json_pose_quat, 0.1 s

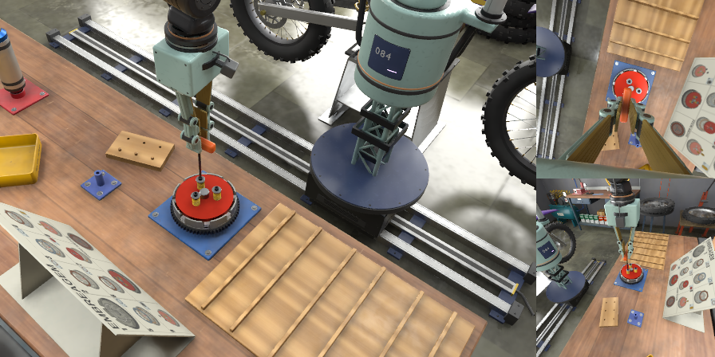R 915 -71 222, 0 0 -100, 99 12 0, 16. Base. Camera 1454 472 960, -55 -37 -75, -61 79 6
{"arm": {"position": [0.915, -0.071, 0.222], "rotation": [0.000, -0.665, -0.747, 0.001], "gripper": 0.016}, "base": [0.000, 0.000, 0.000]}

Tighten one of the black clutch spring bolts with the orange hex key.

{"arm": {"position": [0.916, -0.071, 0.221], "rotation": [0.000, -0.517, -0.856, 0.001], "gripper": 0.001}}
